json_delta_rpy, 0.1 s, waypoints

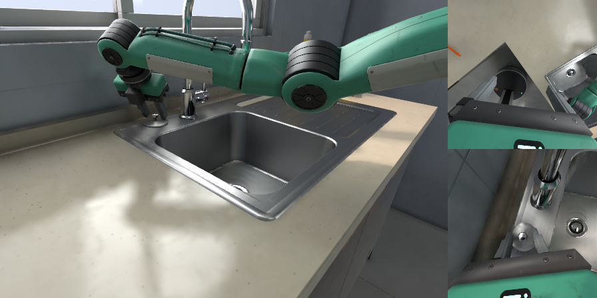R 697 -668 832, -16 -49 -85, -94 33 -1, 42. L 568 -107 1176, 0 0 -100, 0 -100 0, 110. Camera 558 18 1072, -6 -89 -44, -100 4 5

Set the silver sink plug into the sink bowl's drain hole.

{"right": {"position": {"x": -0.8, "y": -0.9, "z": -1.8}, "grip": 0.01}, "left": {"position": {"x": 0.0, "y": -0.2, "z": -0.1}, "rotation": {"roll": -0.1, "pitch": -0.1, "yaw": 0.0}}}
